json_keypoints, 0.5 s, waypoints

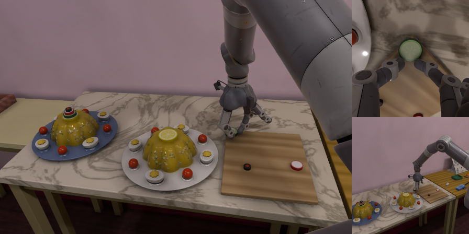R 664 -92 41, 1 -4 -100, 28 -96 4, 17, tips 0 -23 176, 30 121 160, 0 17 178, -30 118 162. Base. Camera -33 277 592, 82 -19 -53, -27 -96 -7
{"arm": {"points": [663.6, -87.3, 160.4, 659.3, -74.0, 39.9, 669.4, -109.2, 41.2], "thumb": [0.0, -22.6, 175.7], "index": [30.3, 121.4, 159.8], "middle": [0.0, 17.3, 177.8], "ring": [-30.3, 118.4, 162.5]}, "base": [0.0, 0.0, 0.000]}

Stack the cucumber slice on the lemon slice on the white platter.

{"arm": {"points": [676.1, -86.7, 160.4, 670.9, -71.7, 39.8, 683.0, -110.2, 41.2], "thumb": [0.0, -21.8, 175.4], "index": [30.3, 124.4, 156.8], "middle": [0.0, 19.9, 177.7], "ring": [-30.3, 123.4, 158.5]}}
